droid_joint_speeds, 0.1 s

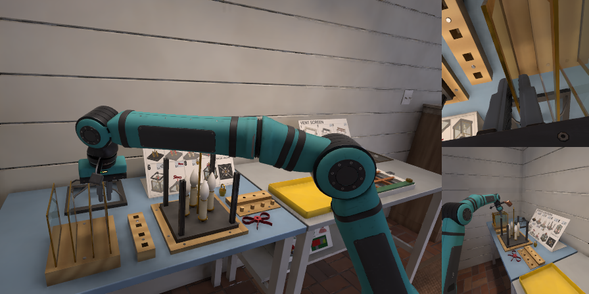R joints -40 24 68 -12 79 56, 757 520 172, 25 -6 -97, 26 97 0, 10. Base. Camera 78 728 555, 69 -65 -31, -67 -74 7

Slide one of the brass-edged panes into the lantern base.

[0.00, 0.01, -0.01, 0.00, 0.00, 0.00, 1.00, 0.000, 0.000, 0.00]
